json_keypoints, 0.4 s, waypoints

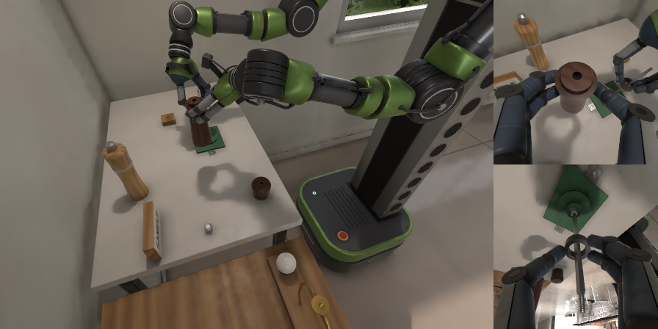R 667 -162 141, -21 24 -95, -79 -61 2, 27, tips 0 -22 145, 12 23 146, -12 22 146. L 685 -16 225, 68 -42 -60, -53 -85 0, 38, tips 0 28 145, 12 -27 146, -12 -27 146. Base. Camera 724 511 564, -20 -66 -73, -95 32 -3
{"right": {"points": [692.3, -190.1, 254.6, 685.4, -147.2, 140.3, 648.3, -176.0, 141.4], "thumb": [0.0, -21.5, 144.5], "index": [11.5, 22.7, 146.3], "middle": [-11.5, 22.5, 146.4]}, "left": {"points": [603.6, 34.1, 297.5, 669.6, -40.8, 224.9, 699.9, 8.2, 224.8], "thumb": [0.0, 27.7, 144.7], "index": [11.5, -27.4, 146.5], "middle": [-11.5, -26.6, 146.2]}, "base": [0.0, 0.0, 0.000]}

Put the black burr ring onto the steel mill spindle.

{"right": {"points": [690.9, -190.2, 175.5, 678.7, -151.3, 61.5, 652.8, -171.3, 62.1], "thumb": [0.0, -12.8, 141.6], "index": [11.5, 15.9, 144.9], "middle": [-11.5, 14.8, 144.4]}, "left": {"points": [603.1, 34.4, 297.8, 672.9, -34.5, 225.3, 695.7, 2.3, 225.2], "thumb": [0.0, 9.5, 139.2], "index": [11.5, -9.6, 141.5], "middle": [-11.5, -12.6, 142.4]}, "base": [0.0, -0.6, 0.000]}
